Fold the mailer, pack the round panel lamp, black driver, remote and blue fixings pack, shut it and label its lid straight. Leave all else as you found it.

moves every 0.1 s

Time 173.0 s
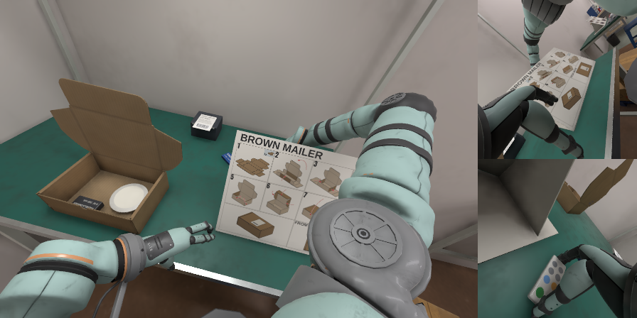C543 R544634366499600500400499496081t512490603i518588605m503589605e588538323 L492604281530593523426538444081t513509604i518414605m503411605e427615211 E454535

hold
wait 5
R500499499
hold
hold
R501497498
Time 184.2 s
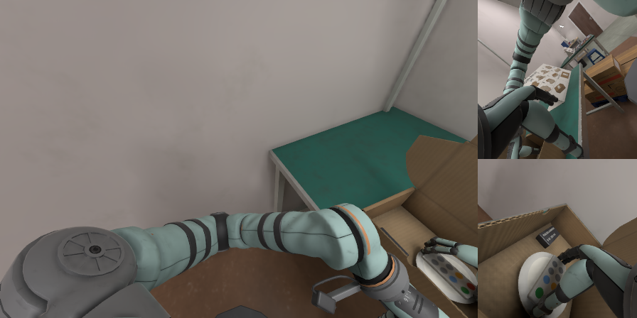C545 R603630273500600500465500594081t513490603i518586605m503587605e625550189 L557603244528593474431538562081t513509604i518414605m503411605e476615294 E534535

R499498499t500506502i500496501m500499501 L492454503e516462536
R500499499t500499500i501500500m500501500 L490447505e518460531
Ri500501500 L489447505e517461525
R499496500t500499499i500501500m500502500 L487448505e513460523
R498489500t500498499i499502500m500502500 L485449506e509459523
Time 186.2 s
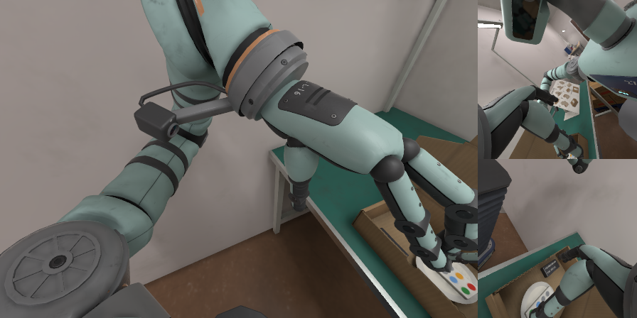C545 R590602263502600497440504580081t513485601i517591603m503594603e623537179 L520541262527593475431537562081t513509604i518414605m503411605e465562329 E534535

R498499498
hold
L499498500
hold
L498499499
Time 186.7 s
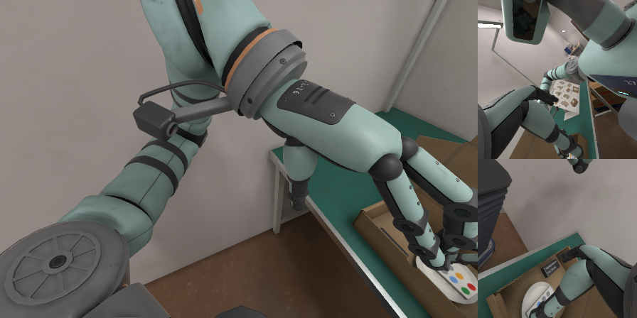C545 R590602262502600497440504580081t513485601i517591603m503594603e623537179 L520541262527593475431537562081t513509604i518414605m503411605e465562329 E534535

B500499498
B500497493
B500493485
R500499499 B500489477
R501499498500500500500 B499485470
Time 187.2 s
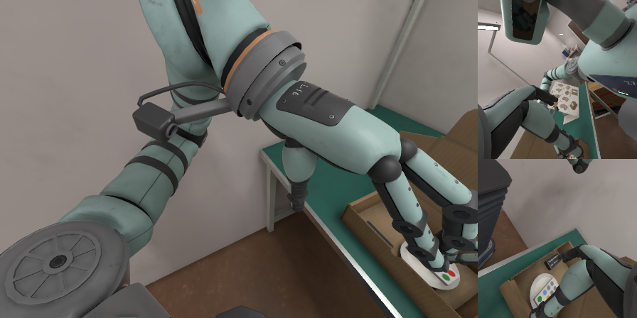C545 R590602262503600497440504580081t513485601i517591603m503594603e623537180 L520541262528593475431537562081t513509604i518414605m503411605e463562329 E534535

Ri500503498 B499482463
B499479455
B498476448
B498472443
B498470438
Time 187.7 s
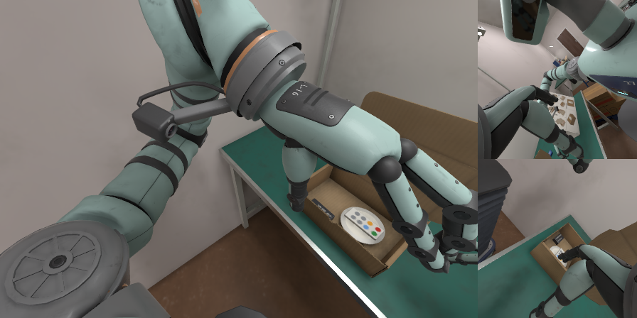C545 R590602262503600496440504580081t513485601i517591603m503594603e623537183 L520541262528593475431537562081t513509604i518414605m503411605e461562329 E534535

B497468432
B497465428
B497463424
B497463421
B497462420
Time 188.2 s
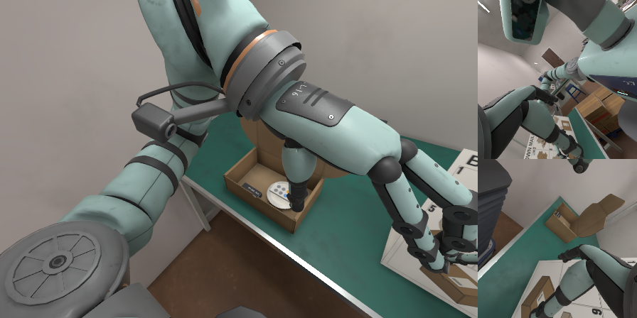C545 R590602262502600497440504580081t513485601i517591603m503594603e621536184 L520541262527593475431537562081t513509604i518414605m503411605e459562329 E534535

B496461419
B496461418
B496461418
B497461419
B497462421
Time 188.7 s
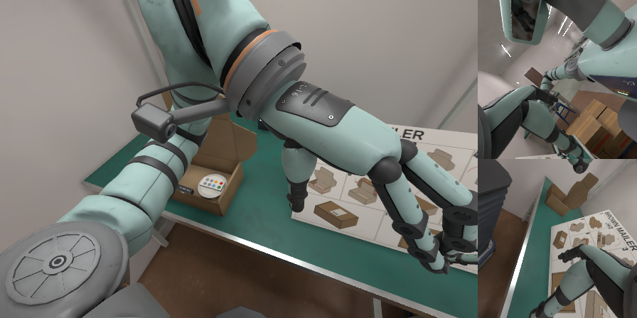C545 R590602262502600497440504580081t513485601i517591603m503594603e621537184 L520541262527593475431537562081t513509604i518414605m503411605e459562329 E534535

B497464423
B497465426
B497467431
B497469436
B498471440
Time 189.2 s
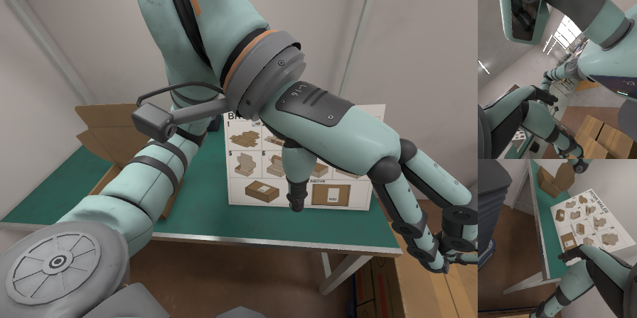C545 R590602262502600497440504580081t513485601i517591603m503594603e622537183 L520541262527593475431537562081t513509604i518414605m503411605e460562329 E534535

B498474446
B498478453
B499481459
B499484466
B499487474
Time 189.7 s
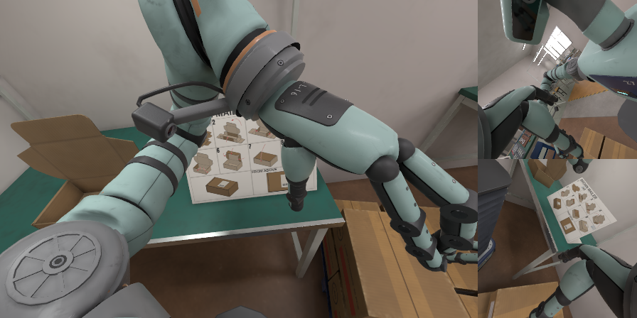C545 R590602263502600497440504580081t513485601i517592603m503594603e622537181 L520541262527593475431537562081t513509604i518414605m503411605e462562329 E534535

B500491482
B500495490
hold
hold
hold
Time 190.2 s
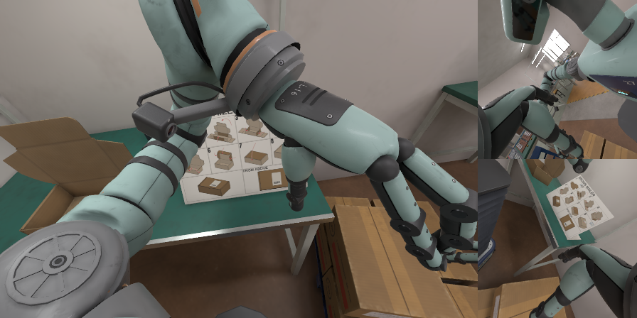C545 R590602263503600497440504580081t513485601i517592603m503594603e623537179 L520541262527593475431537562081t513509604i518414605m503411605e464562329 E534535

hold
R500499499
hold
hold
hold
L484496517500493500500t500496501i500503500m500504500
